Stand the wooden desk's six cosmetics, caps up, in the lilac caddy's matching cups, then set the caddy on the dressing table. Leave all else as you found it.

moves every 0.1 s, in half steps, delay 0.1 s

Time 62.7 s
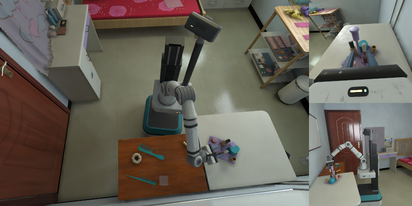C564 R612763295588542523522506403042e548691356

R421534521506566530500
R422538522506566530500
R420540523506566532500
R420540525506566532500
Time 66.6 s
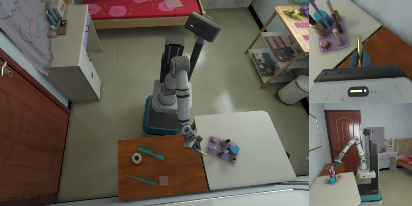C564 R583775296553572455446487417016e540673393

R565428458487438526500
R559436460487440534500
R556438462486444540500
R554444462487450546500
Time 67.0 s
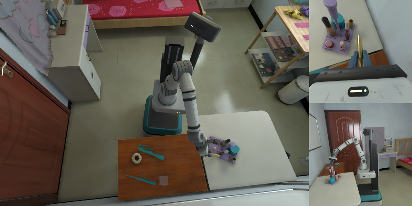C564 R596761287554579472491472404016e543675387

R554448464486454550500
R555454466484460554500
R561462471483464558500
R567486489484470562500
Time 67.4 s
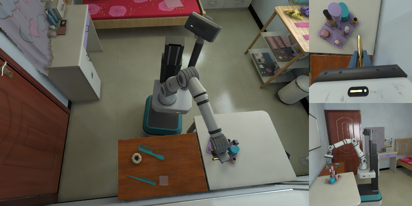C564 R608751280531592477532467411016e551679378

R571510503486474564500
R571522512484478564500
R573524514480480563500
R577526513473482564500
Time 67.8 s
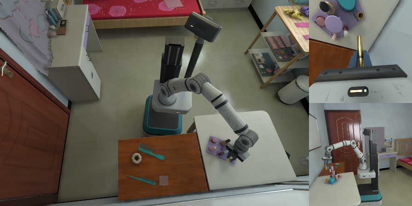C564 R623752281492595469560479423016e568686373

R583528514470486561500
R585534512468488559500
R581542514469488553500
R561552510476492540500
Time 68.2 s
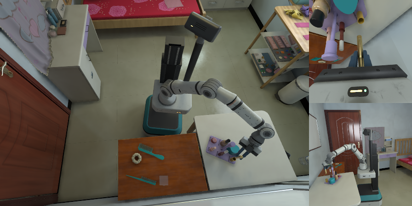C564 R640759284459575448574493433016e589698372

R533552506486496528500
R510534500495498513500
R502514500
hold
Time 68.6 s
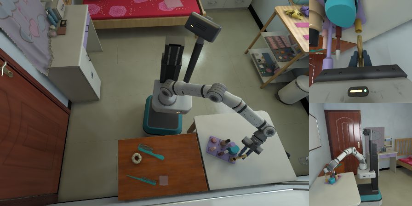C564 R646767285449562440576500435016e601709371

hold
hold
hold
R498506498
R496512497
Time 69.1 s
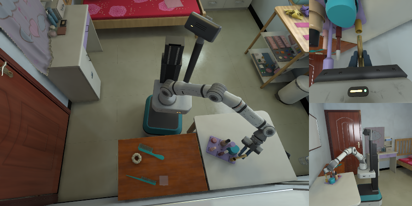C564 R646767285450562440576500435016e601709371

R495516495498500502500
R494514497
R496514497
R498510500
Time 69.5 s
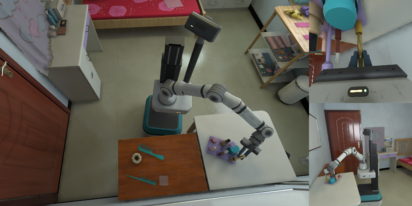C564 R645771284449561440576500435016e601709371

R500512500
R500516500
R500528500
R500538500
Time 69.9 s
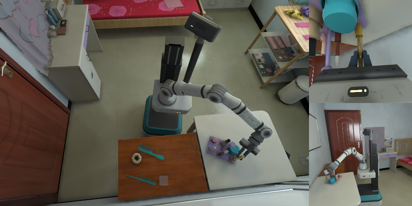C564 R645774284449562440576500436016e602710370

R500540500
R500534500
R500522500
R500514500
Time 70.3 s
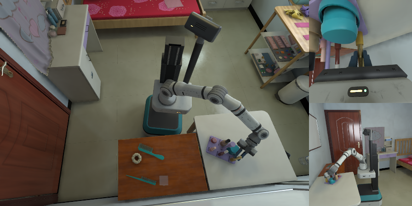C564 R645781284449561440576500435016e603712369

R500508500
R500504502500500500514
hold
hold
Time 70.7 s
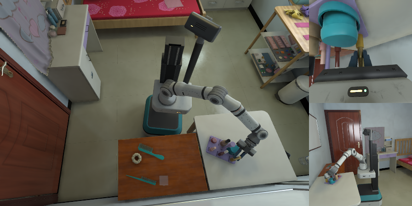C564 R645783284449561440576500435016e604713369

R500500500
hold
hold
hold
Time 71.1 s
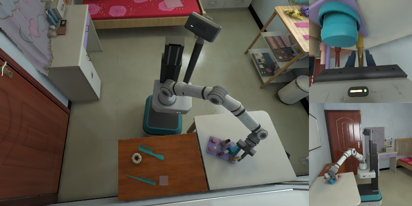C564 R645783284449561440576500435030e604713369

hold
hold
hold
hold
